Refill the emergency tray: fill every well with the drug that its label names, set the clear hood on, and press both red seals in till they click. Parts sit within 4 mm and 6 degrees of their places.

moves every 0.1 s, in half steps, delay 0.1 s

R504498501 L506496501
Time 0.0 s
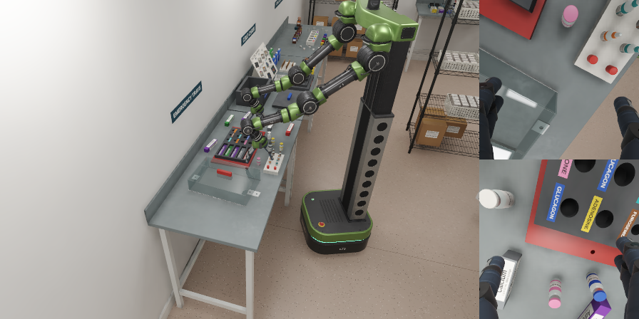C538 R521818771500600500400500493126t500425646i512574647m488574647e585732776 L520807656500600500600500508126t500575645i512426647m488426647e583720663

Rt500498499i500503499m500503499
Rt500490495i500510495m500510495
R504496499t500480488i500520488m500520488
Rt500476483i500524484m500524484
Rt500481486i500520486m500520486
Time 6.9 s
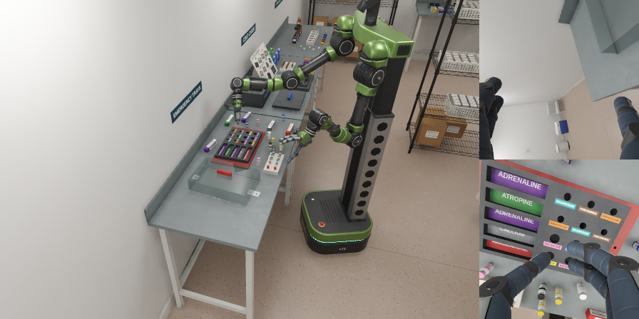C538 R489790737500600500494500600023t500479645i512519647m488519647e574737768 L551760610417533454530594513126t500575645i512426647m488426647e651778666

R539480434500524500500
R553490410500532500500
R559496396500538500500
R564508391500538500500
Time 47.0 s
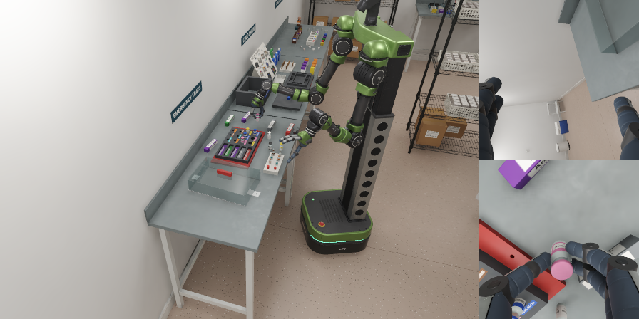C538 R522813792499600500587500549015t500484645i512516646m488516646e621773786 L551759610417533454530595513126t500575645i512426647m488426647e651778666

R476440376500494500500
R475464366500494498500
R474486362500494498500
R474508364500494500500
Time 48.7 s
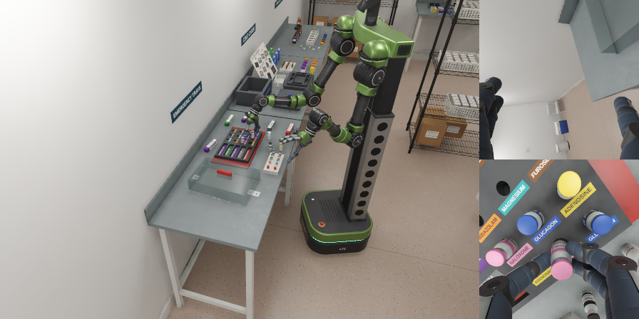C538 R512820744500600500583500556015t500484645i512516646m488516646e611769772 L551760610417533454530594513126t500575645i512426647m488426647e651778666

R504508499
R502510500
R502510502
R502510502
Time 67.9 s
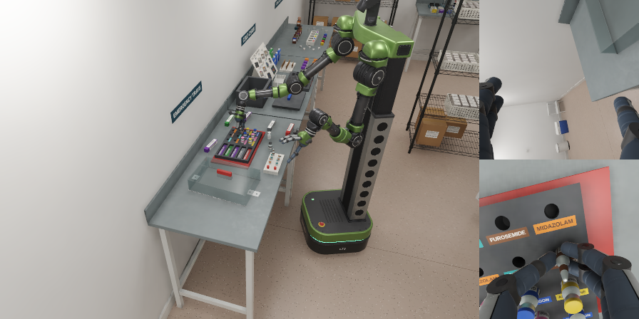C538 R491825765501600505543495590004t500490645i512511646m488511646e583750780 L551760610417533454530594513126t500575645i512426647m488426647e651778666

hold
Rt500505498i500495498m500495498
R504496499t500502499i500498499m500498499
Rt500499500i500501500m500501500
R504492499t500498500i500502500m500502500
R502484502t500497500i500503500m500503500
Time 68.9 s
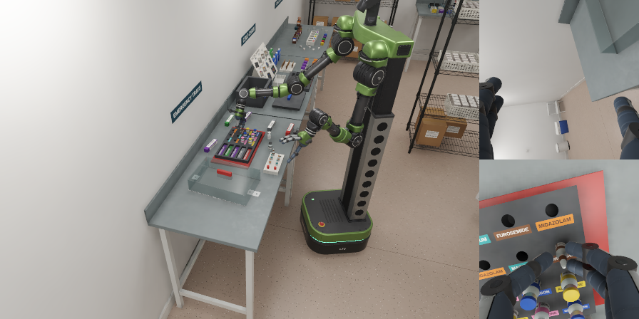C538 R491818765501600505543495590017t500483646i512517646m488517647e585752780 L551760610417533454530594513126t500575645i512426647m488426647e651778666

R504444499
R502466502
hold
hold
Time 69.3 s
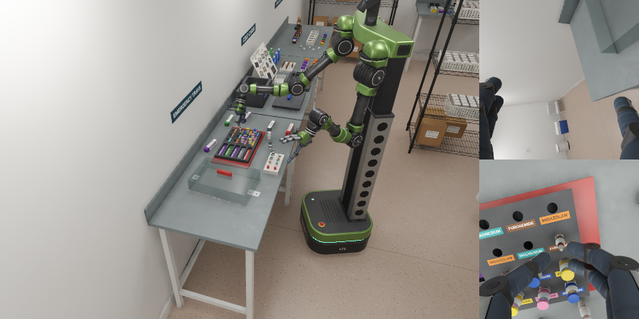C538 R492811765501600505543495590019t500482646i512517646m488517647e585752780 L551760610417533454530595513126t500575645i512426647m488426647e651778666

hold
hold
R513486502t500491500i500509500m500508500
R525476504t500483500i500517500m500517500
R554472507t500476500i500524500m500524500
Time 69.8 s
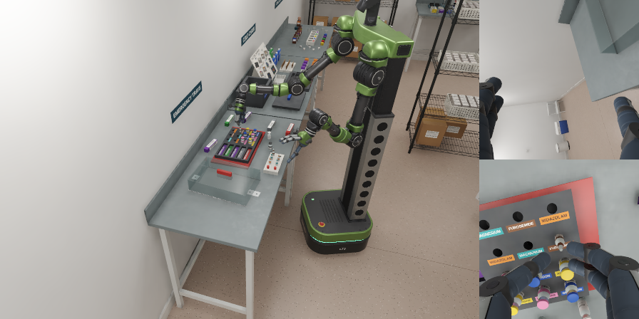C538 R492810765501600505543495590026t500478646i512521646m488521647e587753780 L551760610417533454530594513126t500575645i512426647m488426647e651778666

R581476510498500500500t500473500i500527500m500527500
R610482515498498500500t500472500i500529500m500528500
R625486519t500472500i500529500m500528500
R633490519498496500500t500472498i500525500m500529498
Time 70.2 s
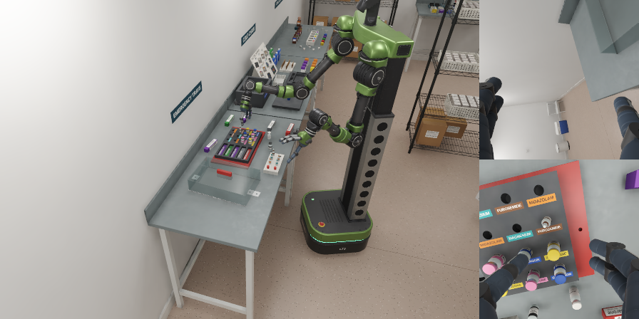C538 R506807767500600504543496590089t500446646i512552647m488552647e601765781 L551760610417533454530594513126t500575645i512426647m488426647e651778666

R635494519t500478496i500522497m500523496
R635500519498496498500i500514496
R637504519
R637508519498498498500
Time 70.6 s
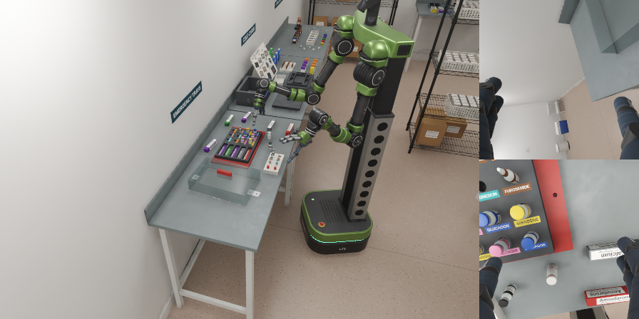C538 R528806770500600503541497591126t500421643i512577645m488578644e622774782 L551759610417533454530595513126t500575645i512426647m488426647e651778666

R635510519498498498500
R635514519498498498500
R633516517498496498500
R633524519
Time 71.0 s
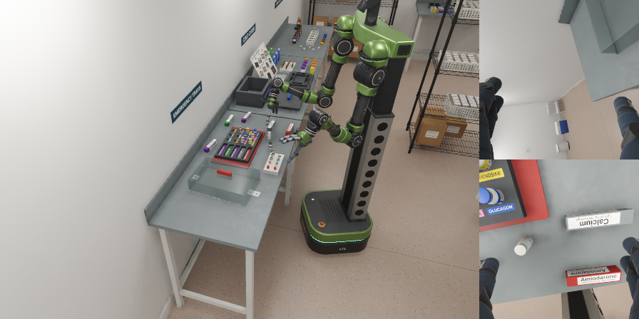C538 R551808773500600502540499592126t500420643i512579643m488579644e643778782 L551759610417533454530595513126t500575645i512426647m488426647e651778666

R629530518498496500500
R618540516
R604546512498498498500
R575550509
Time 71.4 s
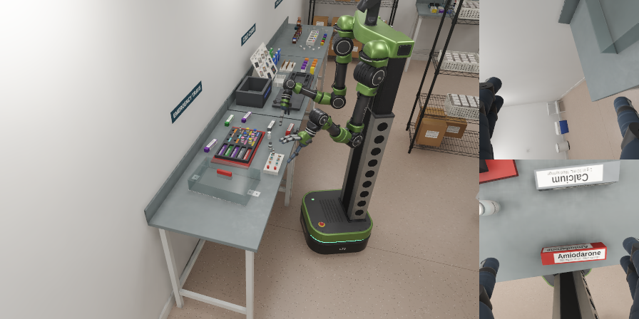C538 R572813776499600501538500592126t500420643i512579643m488579644e664777778 L551759610417533454530595513126t500575645i512426647m488426647e651778666

R546546508
R521532504
hold
hold
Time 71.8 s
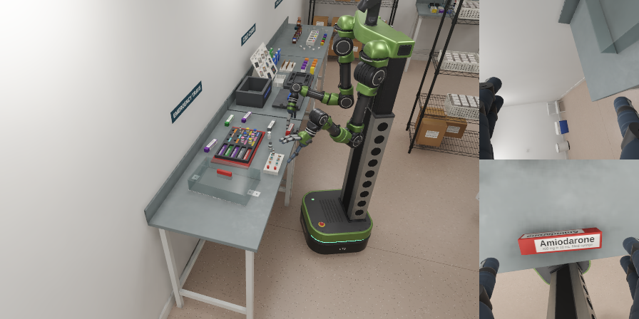C538 R580820777500600500538500593126t500420643i512579643m488579644e670776777 L551760610417533454530595513126t500575645i512426647m488426647e651778666

hold
hold
R502508502
R500520502500500502500
R500538502
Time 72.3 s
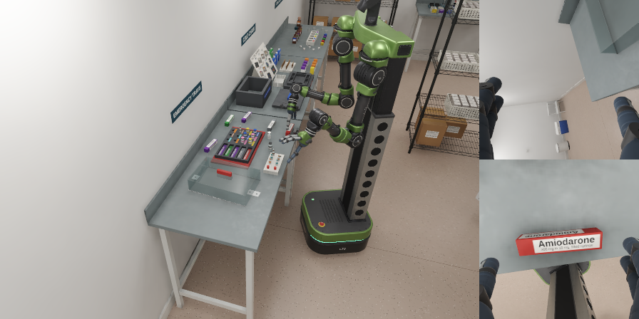C538 R580821777500600500538500593126t500420643i512579643m488579644e671776777 L551759610417533454530595513126t500575645i512426647m488426647e651778666

R500548502
R502546502
R502538500
R502524500
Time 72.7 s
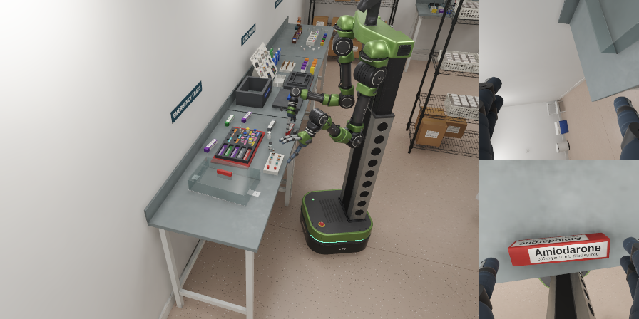C538 R580829778500600500538500593126t500420643i512579643m488579644e671776777 L551760610417533454530594513126t500575645i512426647m488426647e651778666

hold
hold
hold
hold
Rt500505503i500496503m500496503
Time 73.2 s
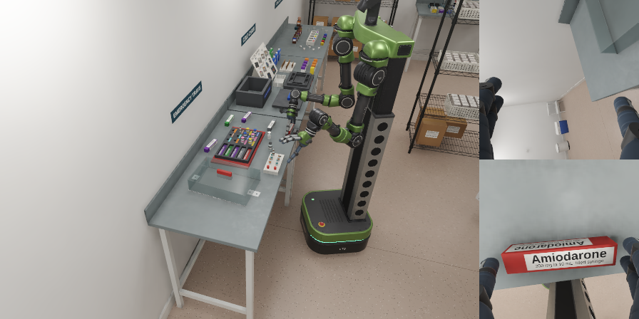C538 R580831777500600500538500593126t500420643i512579643m488579644e671776777 L551760610417533454530594513126t500575645i512426647m488426647e651778666

R502498502
Rt500505503m500495503
Rt500506501i500493502m500492501
Rt500506500i500493501
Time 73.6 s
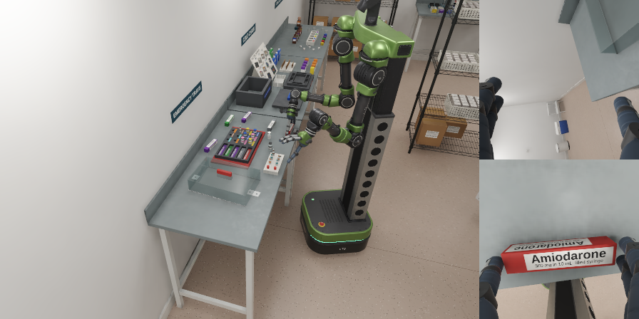C538 R580831778500600500538500593126t500426646i512575646m488573647e671776777 L551760610417533454530594513126t500575645i512426647m488426647e651778666

hold
Rt500501500i500500501m500499500
Rt500505502i500498501m500496502
Rt500508504i500494503m500493503
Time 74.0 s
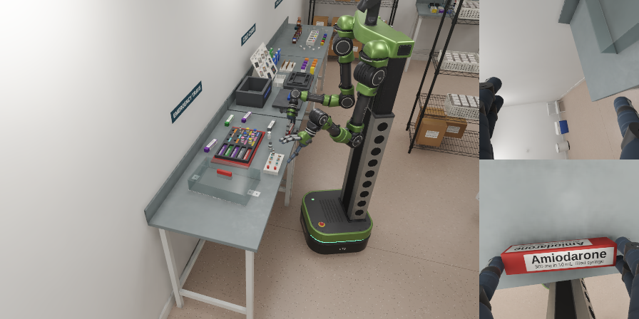C538 R580831778500600500538500593126t500427645i512573647m488572646e671776777 L551760610417533454530594513126t500575645i512426647m488426647e651778666

Rt500510504i500492502m500491503
R502490500
R502474500t500510503m500491503
R495452495i500493502
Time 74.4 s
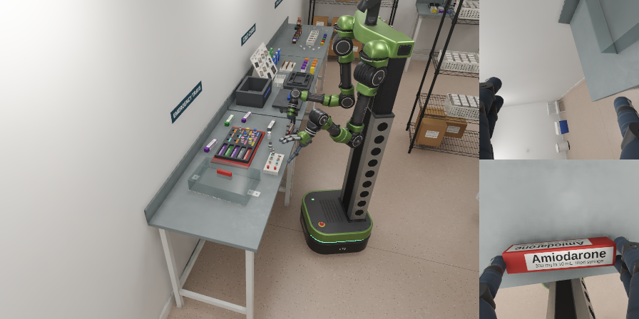C538 R580829777500600500538500593125t500429646i512571647m488571647e671776777 L551760610417533454530594513126t500575645i512426647m488426647e651778666

R485428482500498500500
R463416464
R441420441
R422434424500498500500
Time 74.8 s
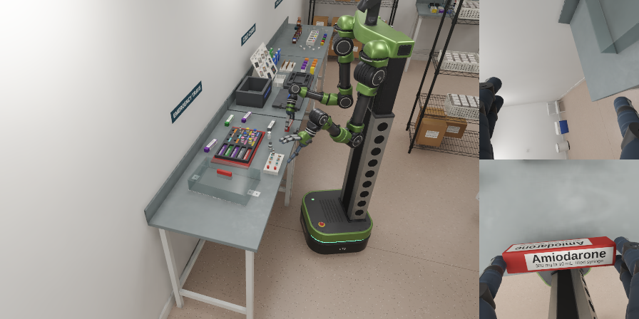C538 R575817772499600501537500593125t500429646i512571647m488571647e666777779 L551759610417533454530595513126t500575645i512426647m488426647e651778666

R412450412
R406462405498498500500
R406470403498498500500
R406476403
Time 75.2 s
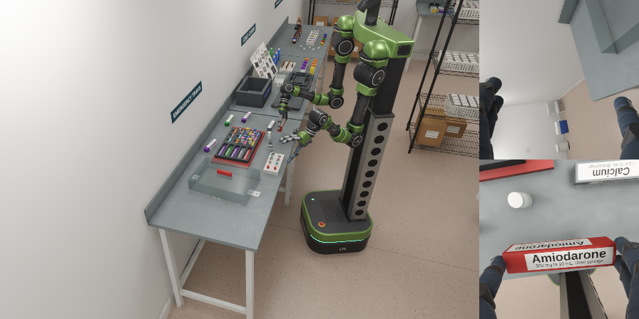C538 R559810757500600501536499593125t500429646i512571647m488571647e648778781 L551760610418533454530594513126t500575645i512426647m488426647e651778666

R404482403498498500500
R404488401498496500500
R404492401
R404496403
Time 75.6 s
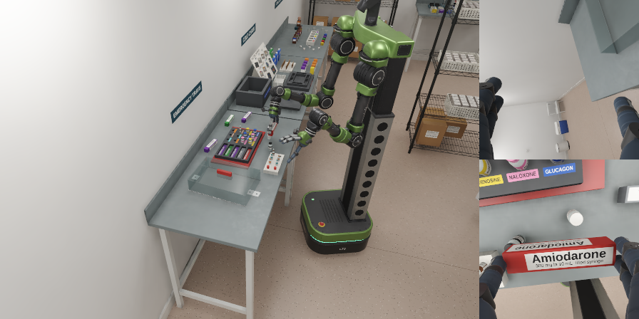C538 R542808740501600500534499594125t500429646i512571647m488571647e629776776 L551760610418533454530594513126t500575645i512426647m488426647e651778666

R402500403498498502500
R402504403
R404508403498498502500
R404514405
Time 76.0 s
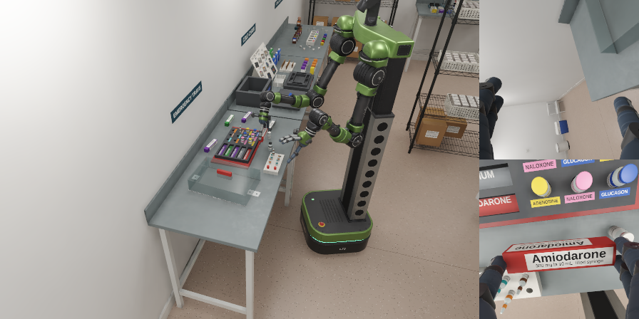C538 R525809723501600500533500594125t500429646i512571647m488571647e611769767 L551760610418533454530594513126t500575645i512426647m488426647e651778666

R404522405500498502500
R409532410500498502500
R417542419498496502500
R436546436498498502500
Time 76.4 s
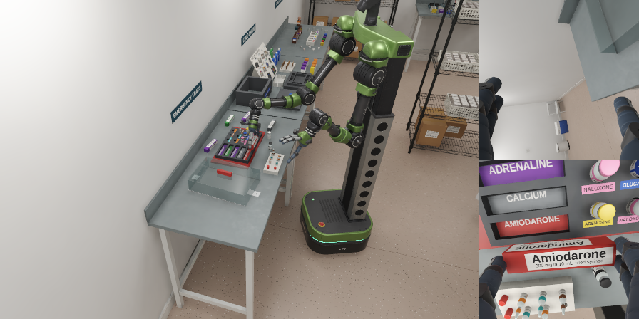C538 R509814707501600501532499595125t500429646i512571647m488571647e594756757 L551760610418533454530594514126t500575645i512426647m488426647e651778666

R458548459
R478538481
R493524495
hold
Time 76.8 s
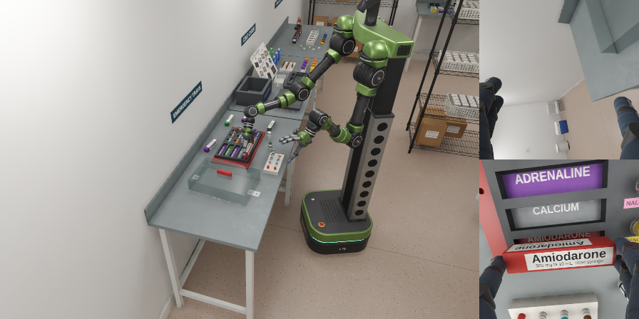C538 R503821701500600500532500595125t500429646i512571647m488571647e587747752 L551760610417533454530594514126t500575645i512426647m488426647e651778666

hold
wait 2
R501498504
R501502506499498504500
R501504508
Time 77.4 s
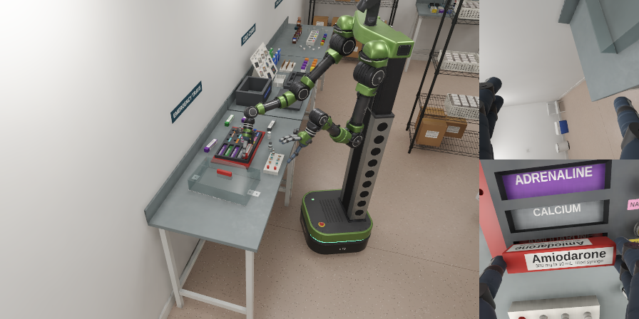C538 R503821701500600500532500595125t500429646i512571647m488571647e587747753 L551760610417533454530594514126t500575645i512426647m488426647e651778666

R503508506
R503510504
R504512501
R502510502
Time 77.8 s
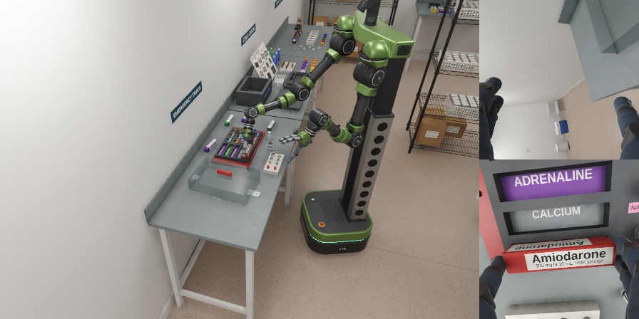C538 R503823702498600500531501595125t500429646i512571647m488571647e587748753 L551760610417533454530594513126t500575645i512426647m488426647e651778666

R502510502
R502510502
R503510504
R502508502
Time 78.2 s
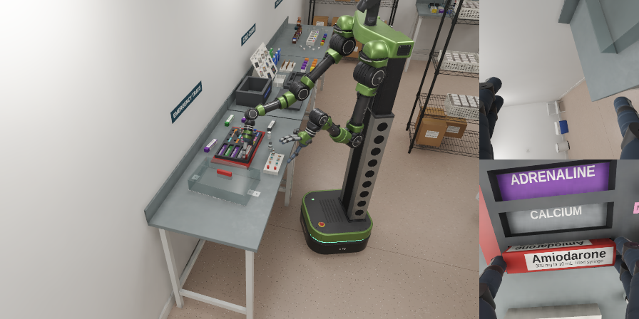C538 R503825702498600500531501595125t500429646i512571647m488571647e586747753 L551760610417533454530594513126t500575645i512426647m488426647e651778666

hold
R502500502
hold
hold
hold
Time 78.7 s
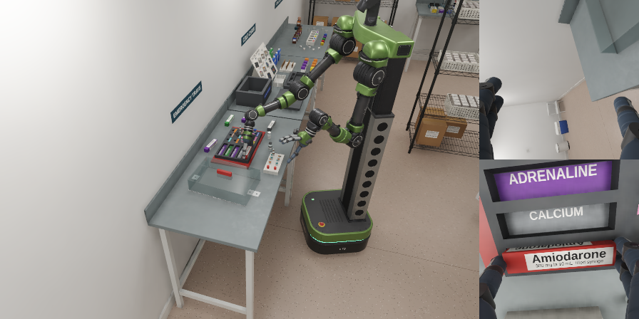C538 R503826702498600500531501595125t500429646i512571647m488571647e586746752 L551760610417533454530594513126t500575645i512426647m488426647e651778666

hold
R505498503
hold
hold
R503498504
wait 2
Rt500504501i500496501m500495501
R502496502t500501500i500500501m500500501
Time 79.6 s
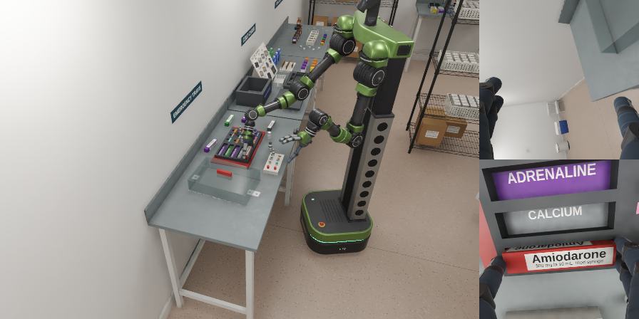C538 R503826702498600500531501595126t500428646i512572647m488572647e586747753 L551760610417533454530594513126t500575645i512426647m488426647e651778666

Rt500499500i500502500m500502500
R502492502t500498500i500503500m500503500
R503486504t500496500i500503499m500503499
R503476504t500495498i500504498m500504498
R503456504t500496498
R502438502t500497498
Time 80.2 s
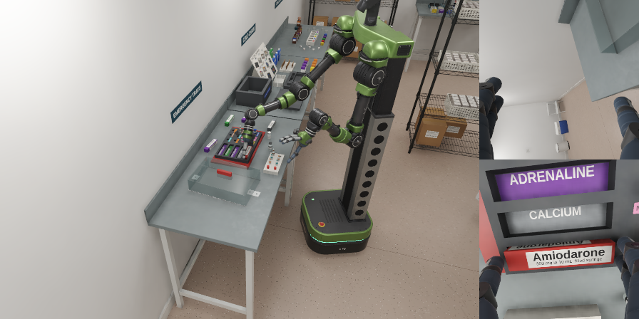C538 R503824702498600500531501595126t500423645i512576646m488576646e587748753 L551760610417533454530594513126t500575645i512426647m488426647e651778666

R504428501
R504426501i500501499
R504436501
R502452502m500501500
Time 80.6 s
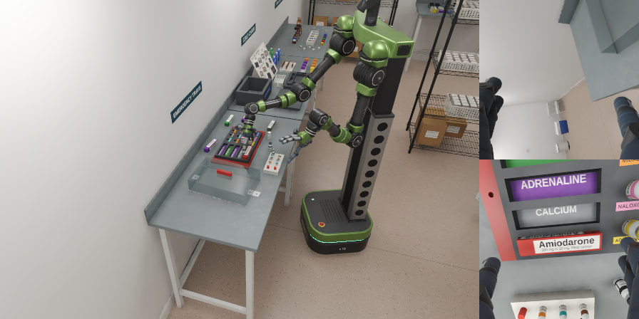C538 R503812702498600499531501595126t500421643i512577645m488577645e589750754 L551760610417533454530594513126t500575645i512426647m488426647e651778666

R503472504
hold
hold
hold
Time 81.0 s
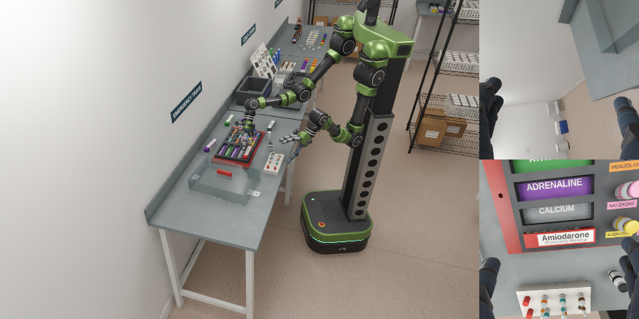C538 R503808702498600500531501595126t500421643i512578644m488578645e589751754 L551760610417533454530594513126t500575645i512426647m488426647e651778666

B500500501
B501498509
B503495523
B505491540
B507488554
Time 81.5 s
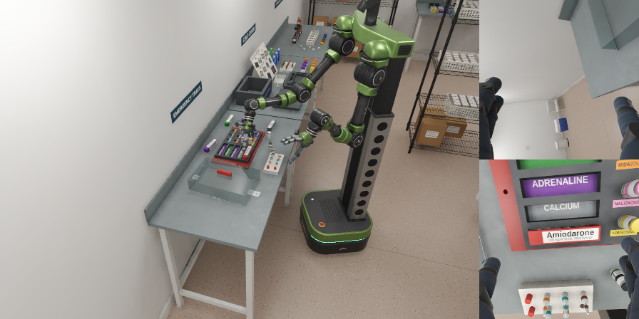C538 R504807696498600500527501596126t500421643i512578644m488578645e586750750 L556760605420533450529595515126t500575645i512426647m488426647e654778667

B508486564
B509485568
R502498502 B509485569
B509486565
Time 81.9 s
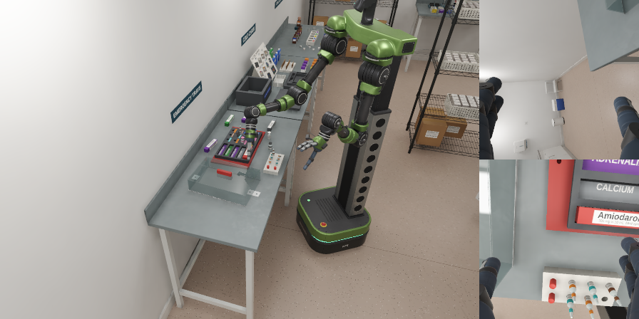C538 R508808670498600499508501600126t500421643i512578644m488578645e579750738 L576760591430533436526594520126t500575645i512426647m488426647e662778670

B507488556
B505491543
B503494527
hold
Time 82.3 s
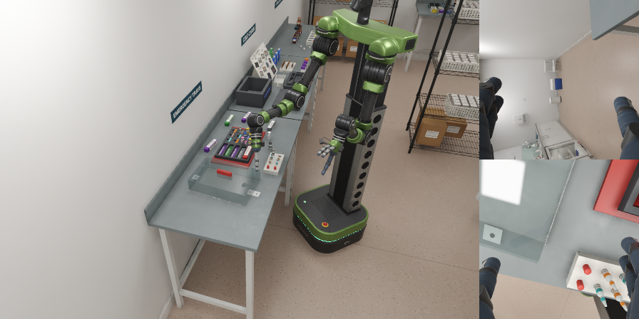C538 R516808650498600499493501600126t500421643i512578644m488578645e576750730 L595760582441533426523594524126t500575645i512426647m488426647e667778673

hold
R503496504m500497501 B500500500
R506490509500496500500t500509502i500492502m500488502
R513482518500492500500t500511502i500489502m500486501
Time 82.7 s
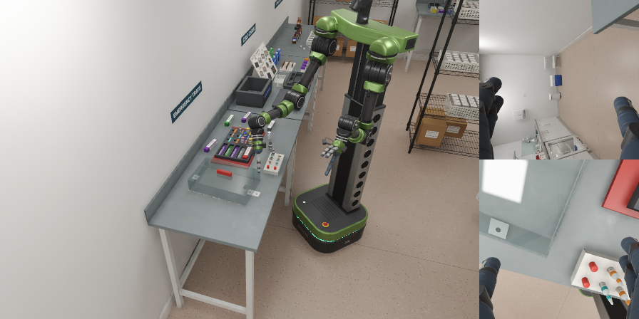C538 R517807648498600499492501600126t500421643i512578644m488577645e576751730 L597760582442533426522595524126t500575645i512426647m488426647e667778673

R525480536500482500500t500510502i500491502m500490501
R538482552500474500500t500513501i500488501m500488500
R551490570502466498500t500512500i500487500m500488500
R559496581502460498500t500511500i500487500m500488500
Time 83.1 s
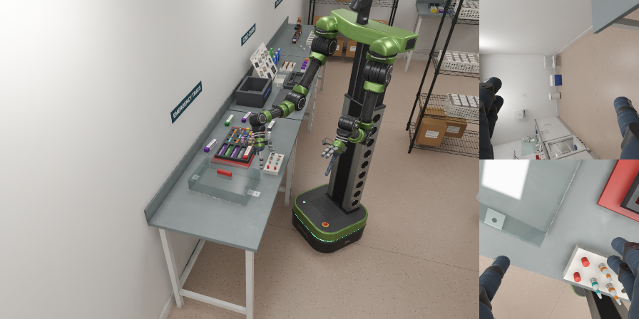C538 R521805654498600499481501598109t500436646i512564647m488561647e580757735 L596760582442533426522594524126t500575645i512426647m488426647e667778673

R564506586502456498500t500511500i500488500m500488500
R564514586502456498500t500511500i500487500m500488500
R561526581502458498500t500511500i500487500m500488500
R553536572502464498500t500511500i500488500m500488500
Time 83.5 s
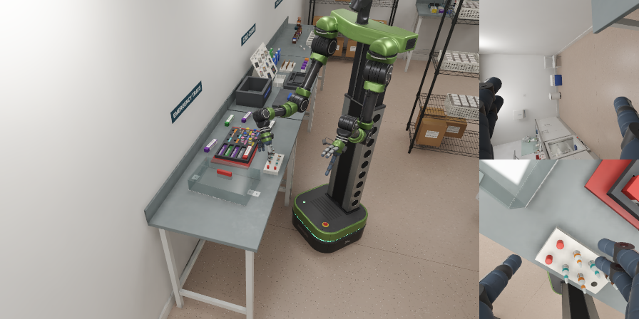C538 R531806668499600499457500590080t500450646i512548646m488546647e587765745 L596760582442533426522594524126t500575645i512426647m488426647e667778673

R539540552502474498500t500511500i500488500m500488500
R524538532502484500500t500512500i500488500m500488500
R511526516t500512500i500488500m500488500
R505514507t500512500i500488500m500488500
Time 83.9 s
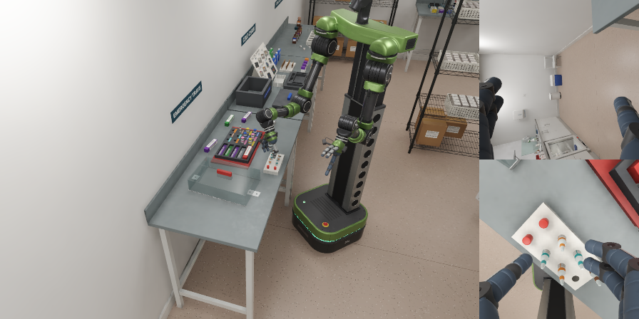C538 R537812677500600500444500583053t500463646i512535646m488533647e591769749 L596760582442533426522595524126t500575645i512426647m488426647e667778673

Rt500513500i500488500m500488500
Rt500513500i500488500m500490500
Rt500506500i500495500m500495500
Rt500505500i500495500m500496500
